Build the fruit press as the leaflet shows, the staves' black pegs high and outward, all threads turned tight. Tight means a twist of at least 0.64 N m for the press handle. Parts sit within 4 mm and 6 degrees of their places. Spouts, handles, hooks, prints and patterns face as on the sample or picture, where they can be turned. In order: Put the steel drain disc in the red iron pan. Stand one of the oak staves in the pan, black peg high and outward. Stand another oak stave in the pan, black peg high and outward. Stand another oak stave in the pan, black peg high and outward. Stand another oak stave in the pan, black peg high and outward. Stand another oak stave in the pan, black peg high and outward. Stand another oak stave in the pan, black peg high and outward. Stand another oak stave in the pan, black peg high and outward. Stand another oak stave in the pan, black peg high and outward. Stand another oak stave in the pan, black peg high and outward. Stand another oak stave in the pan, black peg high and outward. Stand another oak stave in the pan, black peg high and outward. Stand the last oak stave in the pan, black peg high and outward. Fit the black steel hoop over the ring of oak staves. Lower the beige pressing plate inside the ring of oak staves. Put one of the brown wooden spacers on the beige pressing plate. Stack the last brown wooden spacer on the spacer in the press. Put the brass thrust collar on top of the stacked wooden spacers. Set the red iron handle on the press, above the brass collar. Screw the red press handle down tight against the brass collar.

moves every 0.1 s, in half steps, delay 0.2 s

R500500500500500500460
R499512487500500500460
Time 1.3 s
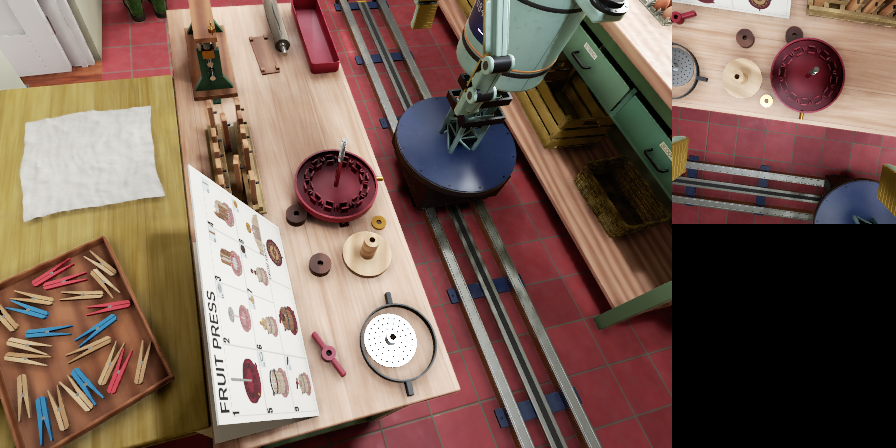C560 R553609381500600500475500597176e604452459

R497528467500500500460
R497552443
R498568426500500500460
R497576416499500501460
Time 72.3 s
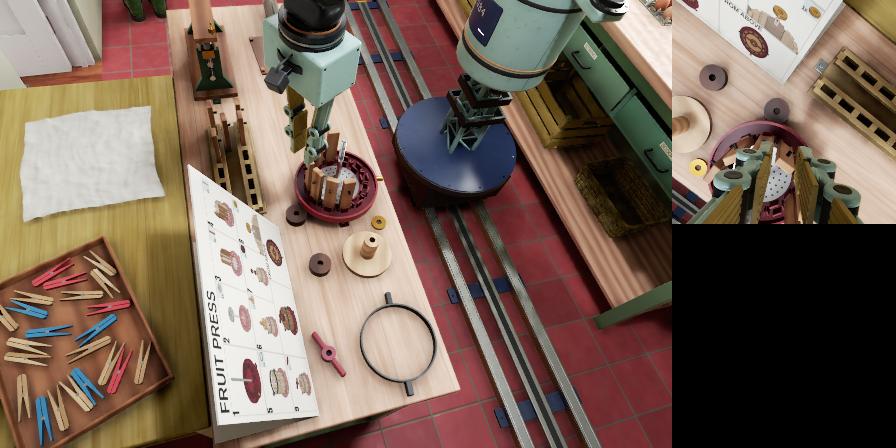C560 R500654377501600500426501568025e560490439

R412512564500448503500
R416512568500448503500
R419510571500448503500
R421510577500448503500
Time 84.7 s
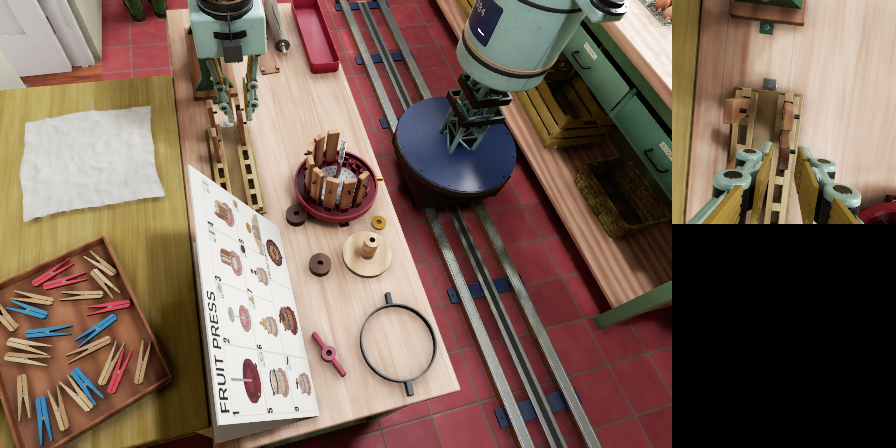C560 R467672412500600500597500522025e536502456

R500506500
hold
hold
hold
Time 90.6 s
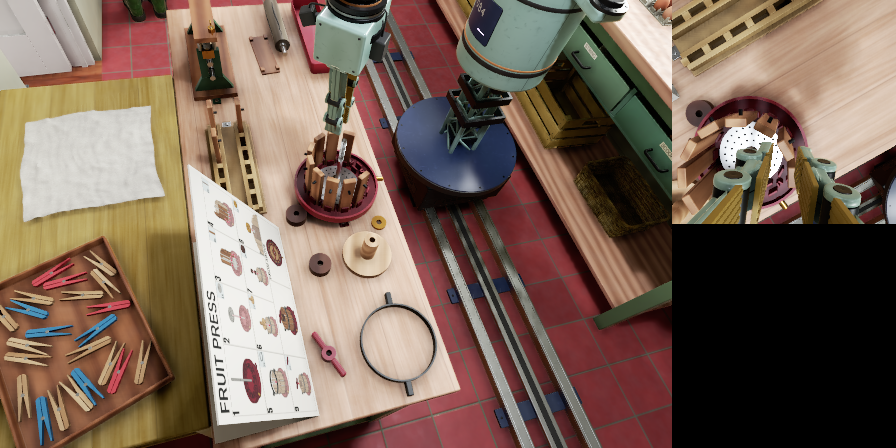C560 R516658399500600500543500590025e567478447

R388496499499538501500
R387496500500538503500
R387496500498538504500
R390496500498536504500
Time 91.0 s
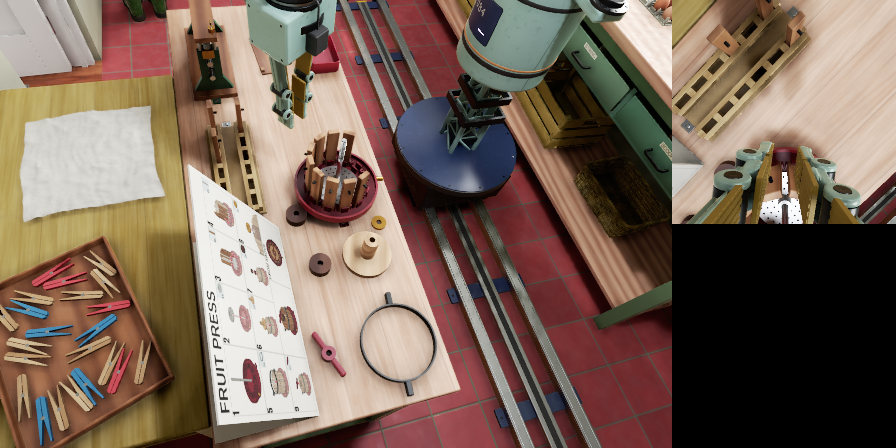C560 R493656398502600500566499575025e556485450

R390496500500536506500
R391506499501538504500
R397520499500538503500
R421540499498538504500
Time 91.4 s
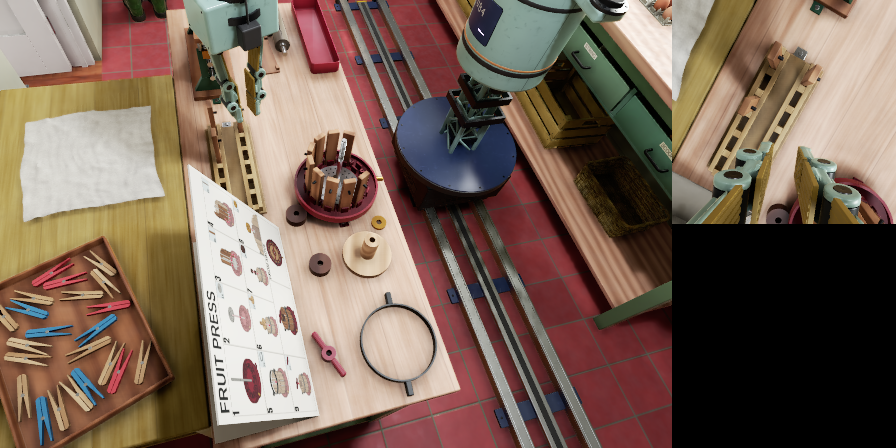C560 R470654398501600500583499555025e545495452

R452548500500536506500
R479542500500528506500
R492528500498520504500
R499514499498512504500
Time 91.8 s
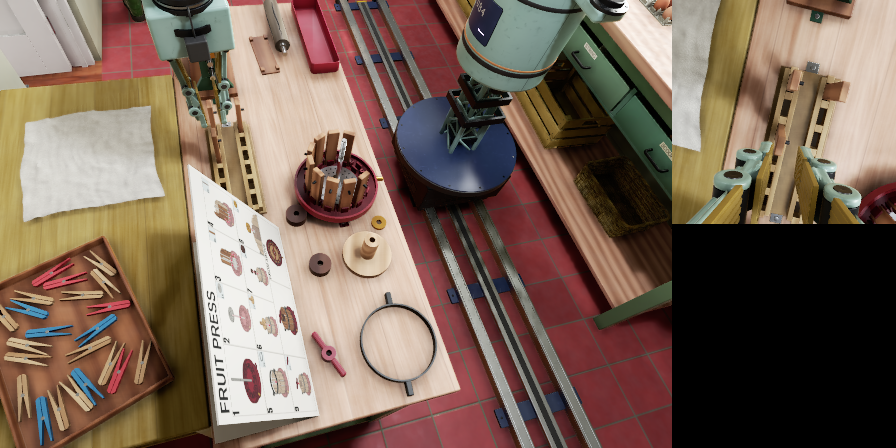C560 R456662398502600501595498531025e534508452

R501506499498506504500
hold
hold
hold
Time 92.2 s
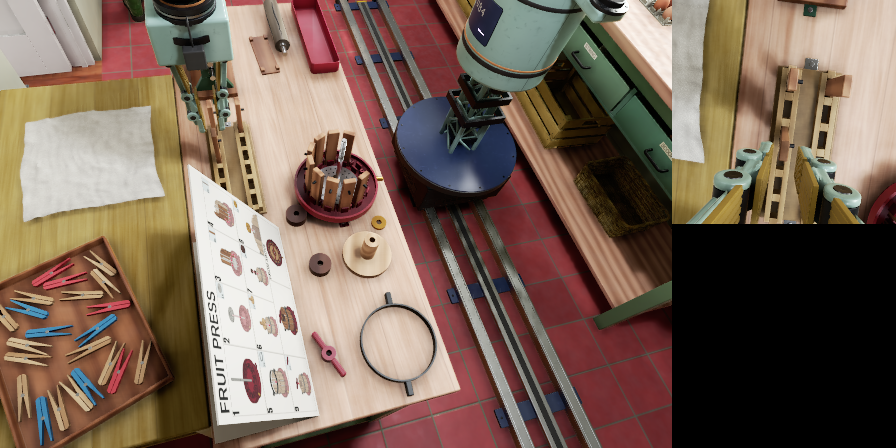C560 R456665398500600500597500523025e533509451

R500516500
R499532501
R499542501
R500538500
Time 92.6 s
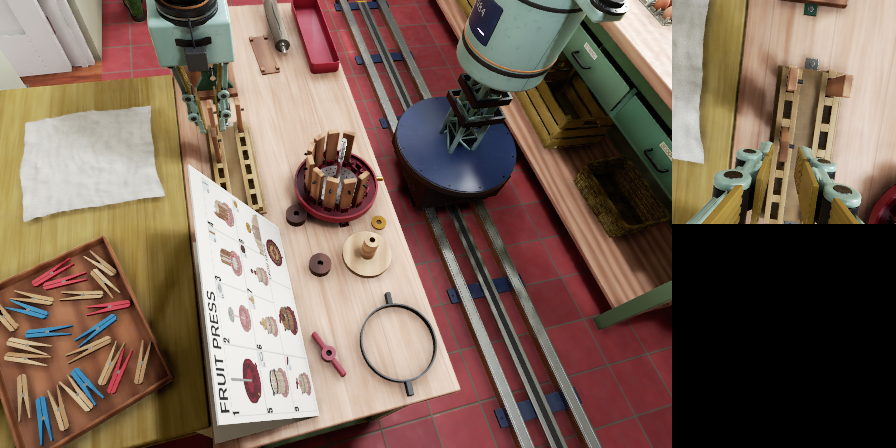C560 R456667398500600500597500524025e533509451

R501528499
R499520499500500500476
R500508500
R500506500
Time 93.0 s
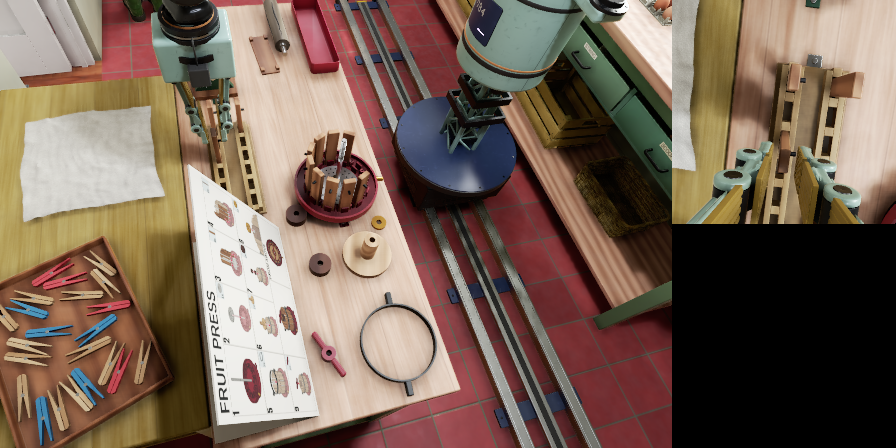C560 R456674398500600500597500524025e531514450

hold
hold
hold
hold
R500474500
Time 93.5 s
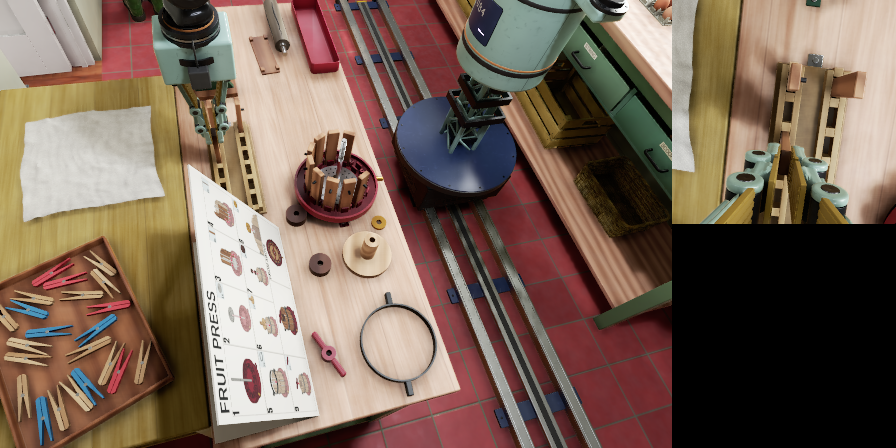C560 R456675398500600500597500524009e531515449

R503446500
R514414501500496500500
R531408499500490500500
R560416497501488499500
R582432496501488499500
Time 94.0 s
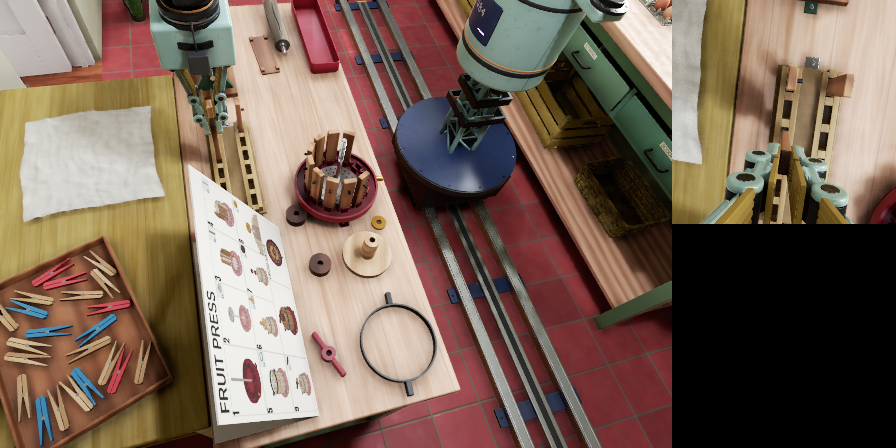C560 R457665398499600499597501524009e534508451

R595450495503486497500
R601456495503486497500
R602458494502488496500
R602458494502488496500
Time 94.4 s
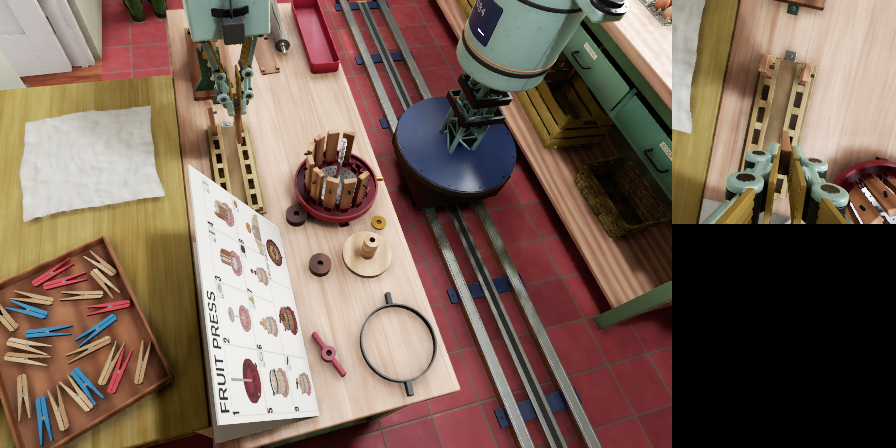C560 R472650397498600499594502533009e547491453

R601458495503488494500
R604458495503486494500
R602460497503486494500
R601460495502486496500
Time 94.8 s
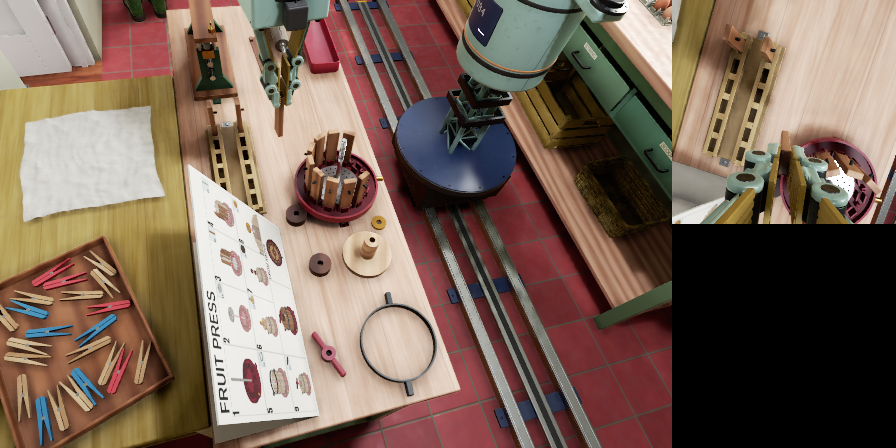C560 R493641396498600499591503542009e561478454

R602460494502488496500
R604462495502488496500
R604480495502488496500
R594504496502488496500
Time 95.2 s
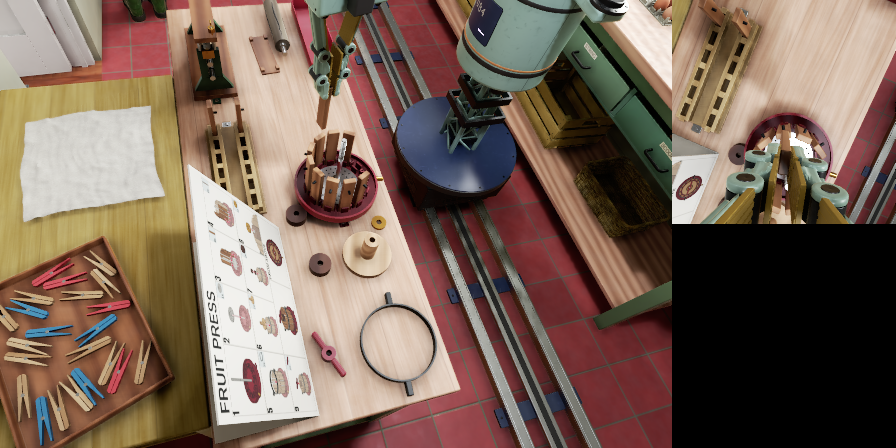C560 R514633395498600499586502550009e576467456

R564550496502486496500
R530588497500486494500
R504612499500488494500
R499610501500488497500
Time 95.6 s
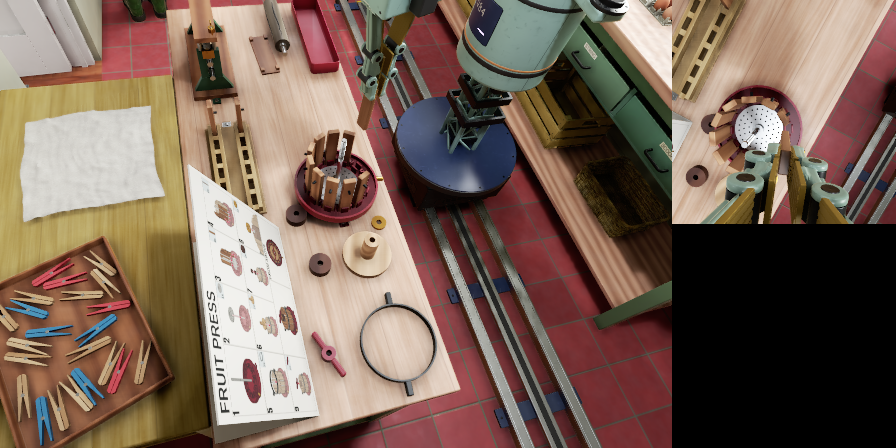C560 R533633394498600500581502558009e586462455

R500590500499488501500
R500572500497488503500
R500546500499490501500
R499526501499492501500
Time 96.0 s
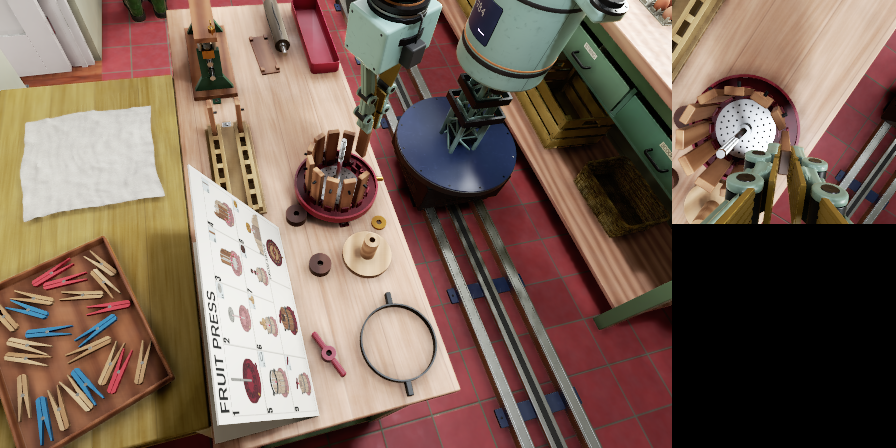C560 R533655394501600501576499565009e577474445

R500512500
R501506501500498500500
hold
hold
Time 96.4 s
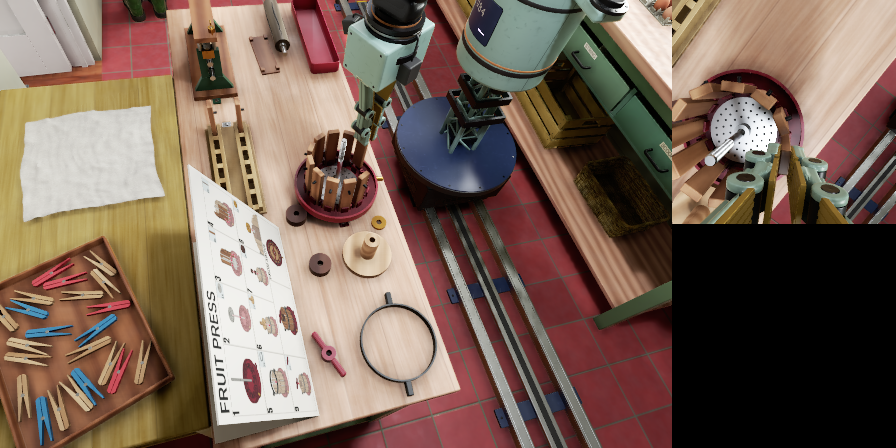C560 R533662394500600500572500570009e574478442

hold
R500502500
R500504500
R500508500
